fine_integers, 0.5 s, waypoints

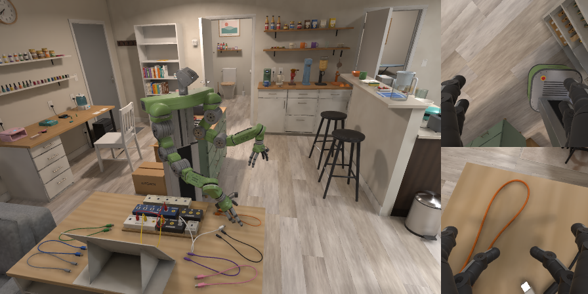R 642 -75 840, 28 45 -85, 84 -54 -1, 126, tips 18 -82 142, 18 82 143, -18 30 147, -18 -29 146. L 363 386 904, 0 0 -100, 0 -100 0, 126, tips 18 74 147, 18 -74 147, -18 -74 147, -18 74 147. Base. Camera 1457 -771 1775, -73 54 -43, 61 79 -4
64155,-7490,84039,-24445,-13408,-6909,12610,1836,-8247,14243,1842,8227,14260,-1842,2986,14672,-1842,-2930,14635,36252,38551,90361,31399,-9,-25,12610,1842,7400,14658,1842,-7408,14653,-1843,-7408,14653,-1842,7407,14654,0,0,0

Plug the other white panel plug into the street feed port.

62773,-10797,86784,-20319,-11392,-12261,12610,1836,-8260,14236,1842,8210,14250,-1842,2968,14632,-1842,-2927,14631,36253,38535,90356,31416,-10,-26,12610,1842,7401,14657,1842,-7409,14653,-1842,-7409,14653,-1842,7408,14653,-5,-4,0
